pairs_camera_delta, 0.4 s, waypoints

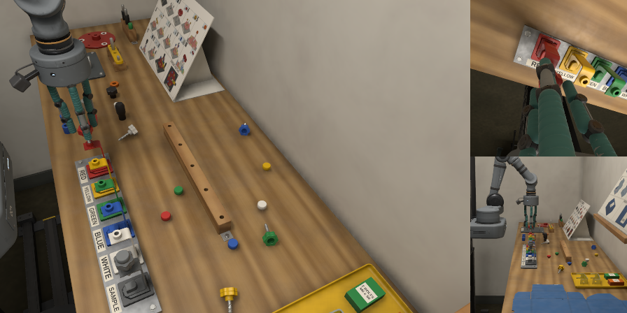R -353 -68 804, -4 73 69, 100 1 5, 40. Base. Camera 672, 4 -73 -69

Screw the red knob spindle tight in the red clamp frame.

position x=+1 y=+0 z=+0 rotation rx=+1.6 ry=-28.8 rz=-27.3 grip=-13 | base forward=+0 left=+0 turn_left=+0.0
